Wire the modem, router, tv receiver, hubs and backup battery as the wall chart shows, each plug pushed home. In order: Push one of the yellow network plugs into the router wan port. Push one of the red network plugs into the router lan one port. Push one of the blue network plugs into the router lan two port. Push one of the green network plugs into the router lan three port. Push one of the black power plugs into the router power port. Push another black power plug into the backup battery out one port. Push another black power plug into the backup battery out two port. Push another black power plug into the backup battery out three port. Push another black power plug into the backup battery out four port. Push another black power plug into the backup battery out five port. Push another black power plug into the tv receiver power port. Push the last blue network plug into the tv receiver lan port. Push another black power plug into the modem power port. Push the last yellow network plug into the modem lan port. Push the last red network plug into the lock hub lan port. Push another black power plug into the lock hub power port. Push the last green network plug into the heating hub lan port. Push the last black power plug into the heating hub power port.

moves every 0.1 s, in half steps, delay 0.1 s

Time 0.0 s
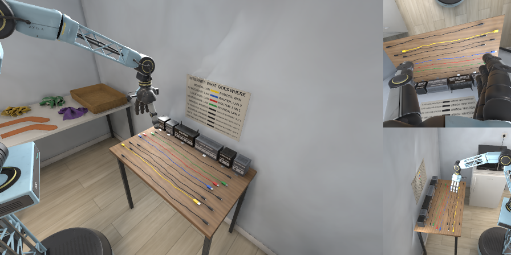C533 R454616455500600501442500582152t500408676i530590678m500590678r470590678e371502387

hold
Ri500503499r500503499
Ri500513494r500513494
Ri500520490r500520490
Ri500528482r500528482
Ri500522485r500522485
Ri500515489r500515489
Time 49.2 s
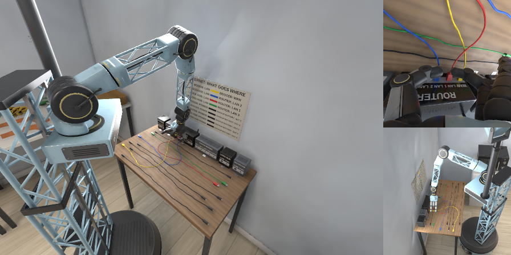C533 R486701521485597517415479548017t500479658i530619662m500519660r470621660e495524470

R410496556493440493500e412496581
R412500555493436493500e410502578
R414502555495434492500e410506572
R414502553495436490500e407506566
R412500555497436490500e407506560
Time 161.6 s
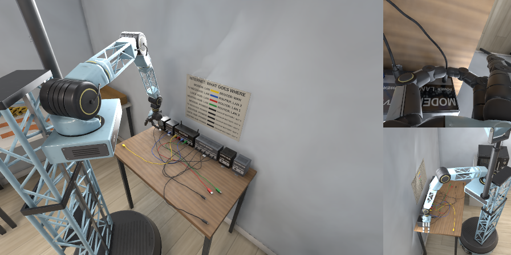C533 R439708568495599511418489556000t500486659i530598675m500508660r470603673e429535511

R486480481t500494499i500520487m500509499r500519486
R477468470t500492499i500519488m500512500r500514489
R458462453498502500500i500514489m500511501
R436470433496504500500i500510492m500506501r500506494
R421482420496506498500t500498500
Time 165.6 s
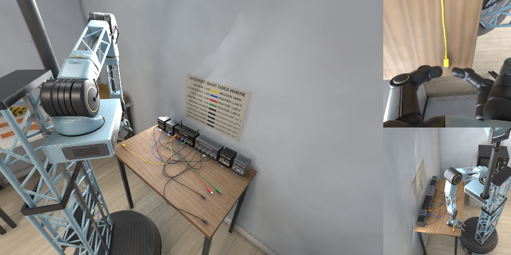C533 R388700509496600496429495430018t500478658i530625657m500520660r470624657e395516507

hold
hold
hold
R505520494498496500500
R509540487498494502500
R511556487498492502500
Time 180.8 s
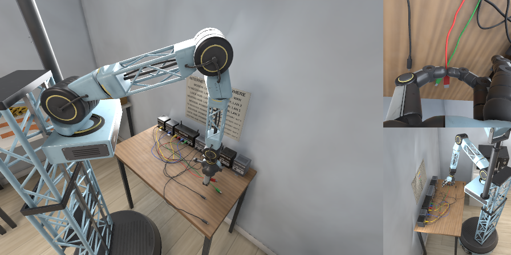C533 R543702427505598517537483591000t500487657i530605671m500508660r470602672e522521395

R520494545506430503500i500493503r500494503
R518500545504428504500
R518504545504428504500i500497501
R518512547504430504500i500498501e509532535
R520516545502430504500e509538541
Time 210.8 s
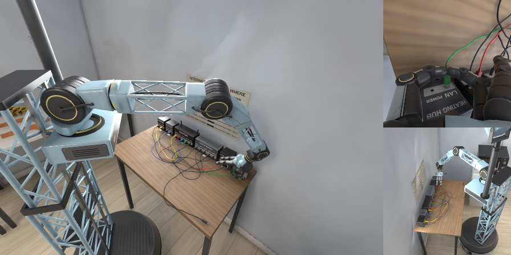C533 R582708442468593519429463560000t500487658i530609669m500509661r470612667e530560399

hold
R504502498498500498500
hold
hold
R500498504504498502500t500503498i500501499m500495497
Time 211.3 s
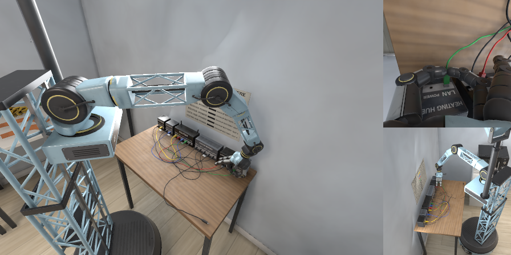C533 R581708444477597511426475563000t500487658i530609669m500509660r470612667e529552405

R504498502508498501500t500505497i500497502m500492495r500502498
R504498504505496494500i500493504r500499500
R503498508501494486500i500492505r500498501
R503498510503494486500i500492505r500499500
R505498510509494491500i500493504r500502499
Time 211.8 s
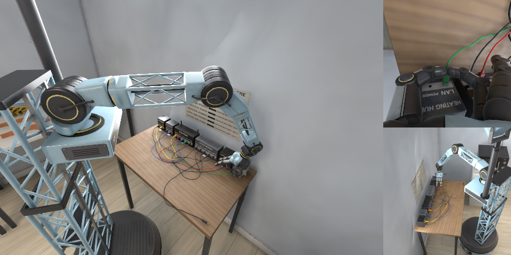C533 R582708444481597514424476560000t500487658i530604672m500508660r470607671e529551403

R509500509514494497500
R511500511514494501500
R511498515510496503500
R511496515i500498501r500501499
hold
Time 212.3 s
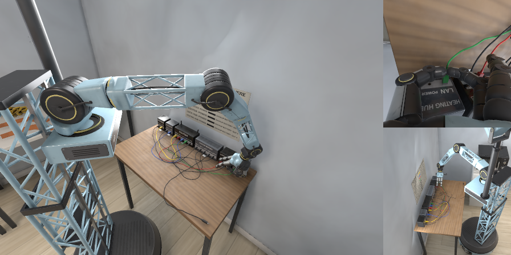C533 R583707445482596522421473554000t500487658i530598675m500509660r470608670e530553396

R505498512
hold
hold
R498498502t500504497i500502499m500493496r500504497
R491496493t500499498i500513492m500500498r500514490
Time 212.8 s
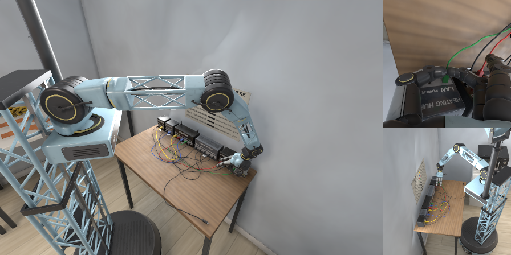C533 R583708445482596522421473554000t500487658i530596676m500509660r470604673e530553396

R486484481t500494500i500517490m500508500r500519486
R485470469500502500500t500492500i500522485m500511500r500520485
R476464450500512500500i500516489m500511501r500512490
R460472433498524498500i500513490
R447482416494540497500r500503497
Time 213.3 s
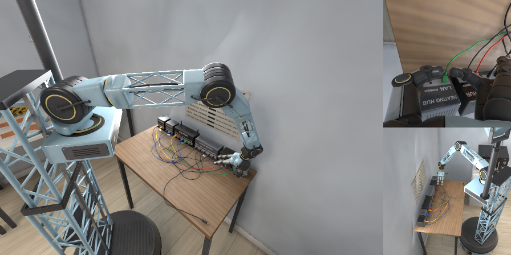C533 R580703439483596522422473557014t500480658i530618663m500517660r470622660e529545390

R436488407492552499500e481426465
R430494401492562499500
R430498403490566499500
R430500403488568501500
R432500407488568501500
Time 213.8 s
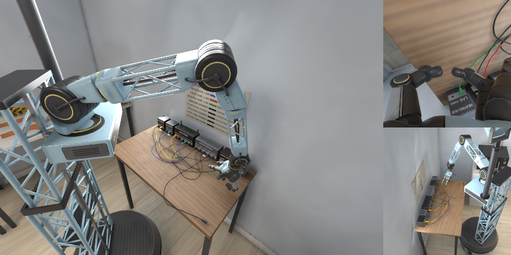C533 R564700415496598521458480589018t500478658i530624657m500520660r470624657e524527380

R432500407488568503500
R432502405488566505500
R432502403490566505500
R432502405490562505500
R436500409493556507500
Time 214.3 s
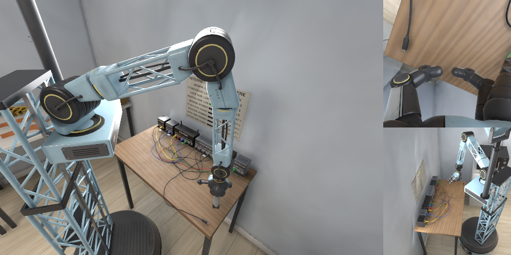C533 R544701387505599510526489596018t500478658i530625657m500520660r470624657e519518371

R443500420495546506500
R455500438494532504500
R468500456496520502500
R486500479
hold
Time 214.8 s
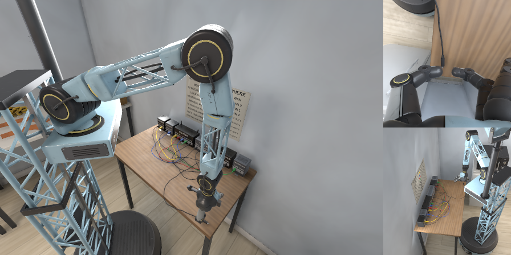C533 R533700370504600505555494583018t500478658i530625657m500520660r470624657e517516363

hold
hold
R498500500
hold
hold
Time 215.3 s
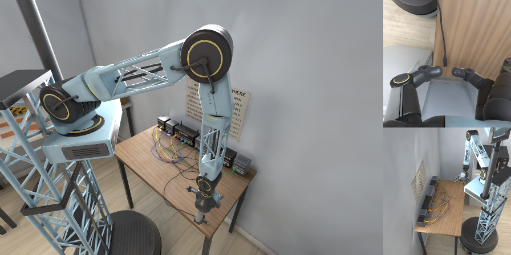C533 R532701369503600505555494583018t500478658i530625657m500520660r470624657e517516362

hold
R492518505500498502500
R487540507498494502500
R485556507498492502500
R488558505498490500500
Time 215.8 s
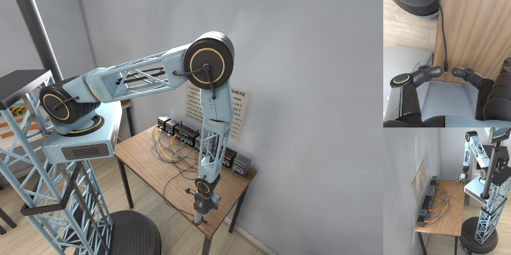C533 R530706370502600504553496585018t500478658i530625657m500520660r470624657e518520363

R492548503498494500500
R498534502
R502516502
hold
hold
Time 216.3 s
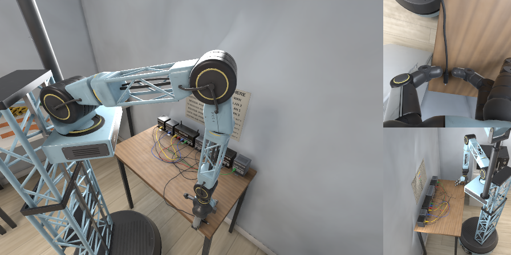C533 R529716371501600503550497586018t500478658i530625657m500520660r470624657e522531364

R498500500t500505499m500497500
Rt500506499m500495500
Rt500506500
Rt500504500m500495500
Rt500503500m500495500
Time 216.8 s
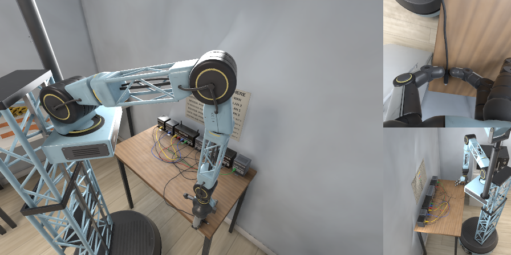C533 R529716371502600503550496586008t500484658i530625657m500515660r470624657e522531364

Rt500503500m500495500
Rt500503500m500495500
Rt500504500m500495500
Rt500504500m500496500
Rt500500499m500498499
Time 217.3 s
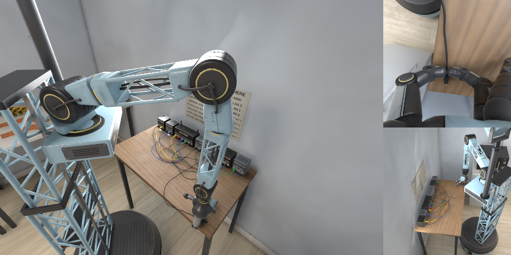C533 R529715371502600503550496586000t500487658i530625657m500510661r470624657e522531364

Rt500501498i500498502m500496497r500497503
Ri500495504m500495496r500493506
Rt500503498i500493506m500495497
Ri500493506r500493506
Rt500504498i500492506m500494497r500492506
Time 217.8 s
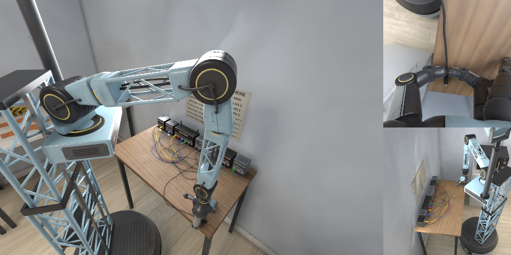C533 R529716371502600503550497586000t500487657i530619662m500509660r470618662e522531364

Ri500492506m500493497r500492506
Rt500505498m500493496
R500488500500498500500i500492505r500493505
R500470500500496500500
R511448511502486500500i500493504m500492496r500494504
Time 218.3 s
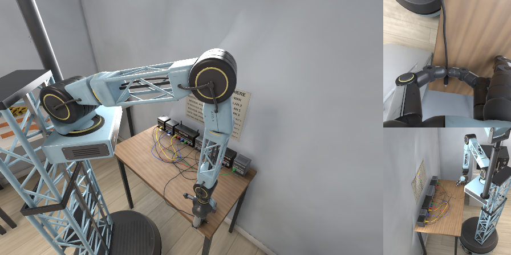C533 R529713371502600503549496587000t500487658i530607670m500509660r470608670e521528364

R531430532506468500500i500493504r500498501
R551430554510450499500
R568446571514438499500i500494503r500499500e490462523
R579464580516432501500r500497501e500488524
R583476583516430503500i500497501r500496502e505506518
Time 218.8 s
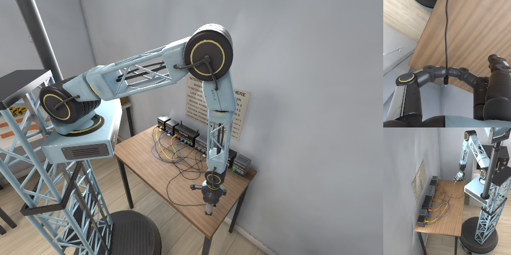C533 R540698383500599512512488599000t500487658i530600674m500508660r470605672e518517368

R581488586514428505500i500497501r500495503e513528517
R581498582515428507500i500496501r500494503e522546518
R583508583515430509500
R586520589513430509500
R584530587511436509500r500498501
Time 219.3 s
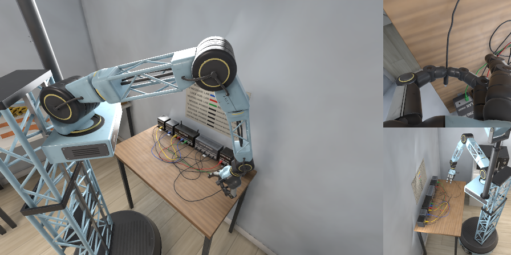C533 R564698409481596519445473579000t500487658i530594676m500508660r470597676e524530376

R577534582507446509500
R562534565504462506500r500498501
R544526549502480502500
R526516528
R511506513
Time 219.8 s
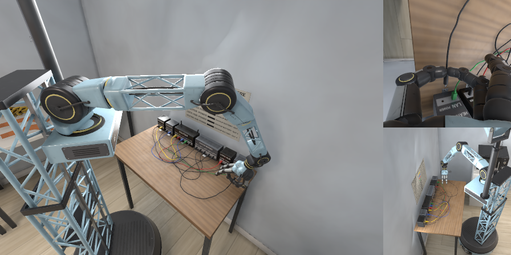C533 R578705424470594515426467558000t500487658i530594676m500508660r470595676e529551387

hold
hold
hold
hold
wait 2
R515500515500498500500
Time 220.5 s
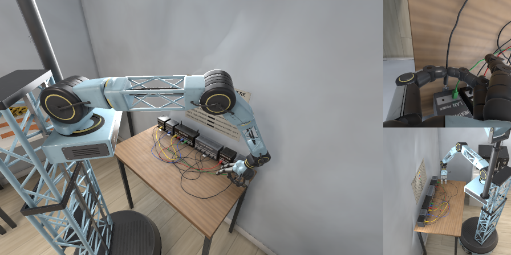C533 R579705424471594515426468558000t500487658i530594676m500508660r470595676e529551388

R531502530500496500500
R540504543500496500500
R542508545500496500500
R533510539
R520512528500498498500
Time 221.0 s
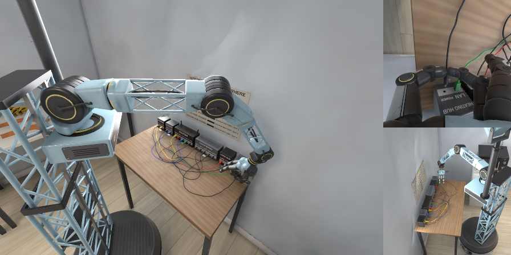C533 R586706432470594514424467556000t500487658i530594676m500508660r470595676e530559394

R512510519
R505508512
R505506508
R504502506502500500500
R504496506508500495500
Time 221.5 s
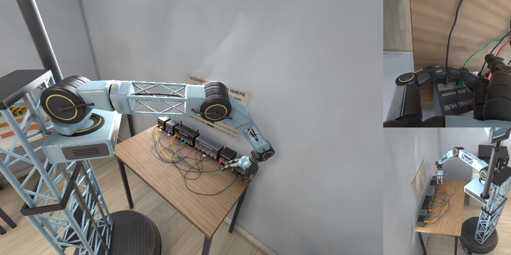C533 R589709437470594514423468555000t500487658i530594676m500508660r470595676e530565398

R503492508513502491500
R503492510517502489500
R505492512515502489500
R507494511509502491500
R509496513506500496500
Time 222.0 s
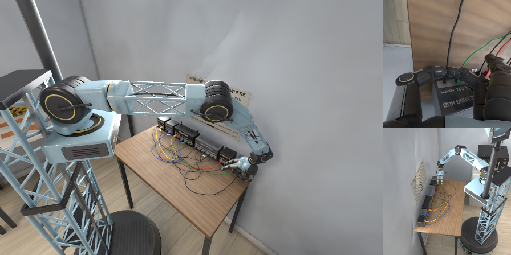C533 R590708438477594523422468553000t500487659i530594676m500509660r470595676e530561391

R511496515
R513496517502500500500
hold
hold
R500496502i500501500
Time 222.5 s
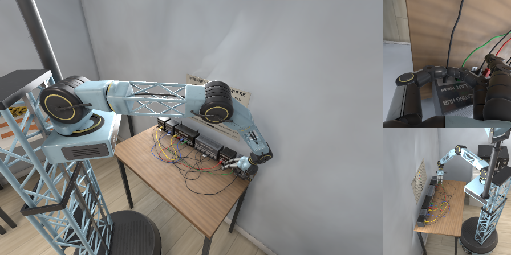C533 R591708439478594525421467553000t500487659i530594676m500509660r470595676e530561390

R491492493t500499499i500508497m500500498r500507496
R488478481t500486500i500520489m500515500r500520488e499468486
R485458467t500477502i500522487m500526501r500522487e496450472
R474434456502502494500t500478501i500519487m500525502r500519487e489418437
R460422449501504490500i500514489r500514489e478390424
